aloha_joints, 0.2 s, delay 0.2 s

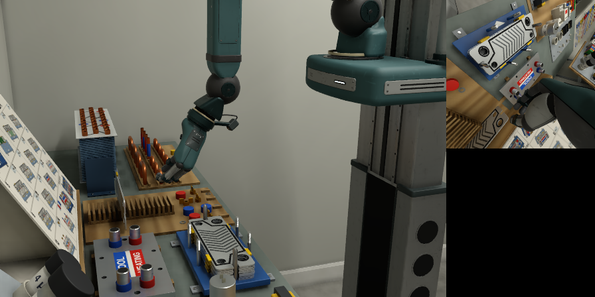R joints 0 49 130 -36 -90, 513 -31 160, 49 -60 -64, 35 80 -48, 11, tips 15 34 125, 21 60 125, 4 60 125. Torso joints 841. Base. Camera 717 1021 526, -30 -91 -28, -95 31 0
[-0.005, 0.857, 2.267, -0.628, -1.578, 0.11, 0.015, 0.034, 0.125, 0.021, 0.060, 0.125, 0.004, 0.060, 0.125, 0.841, 0.000, 0.000, 0.000]

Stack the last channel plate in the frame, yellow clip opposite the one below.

[0.151, 0.853, 2.110, -0.480, -1.066, 0.11, 0.015, 0.034, 0.124, 0.021, 0.060, 0.125, 0.004, 0.060, 0.125, 0.841, 0.000, 0.000, 0.000]
